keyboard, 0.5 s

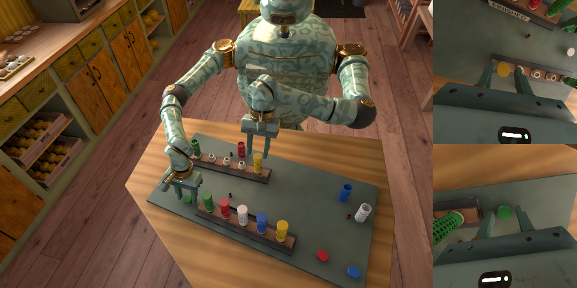R -184 778 472, -6 99 -16, -93 0 36, 46. L 63 667 559, -12 94 -32, -94 1 35, 42. Base. Camera 808, -8 74 67, 99 11 0

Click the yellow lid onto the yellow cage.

L> r1 x30
